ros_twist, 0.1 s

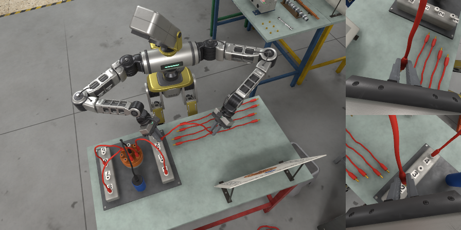R 410 -139 145, 40 37 -84, 85 -49 19, 14. L 426 140 124, 25 -56 -79, -94 -34 -6, 14. Base. Camera 1045 -122 1275, -56 6 -83, 20 98 -7

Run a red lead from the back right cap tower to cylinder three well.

right_twist: {linear: {x: -0.015, y: -0.168, z: 0.038}, angular: {x: 0.45, y: -0.25, z: -0.54}}
right_gripper: {position: 0.000}
left_twist: {linear: {x: 0.027, y: -0.212, z: 0.010}, angular: {x: -0.38, y: -0.15, z: 0.16}}
left_gripper: {position: 0.000}
cmd_vel: {linear: {x: 0.000, y: 0.000}, angular: {z: 0.00}}
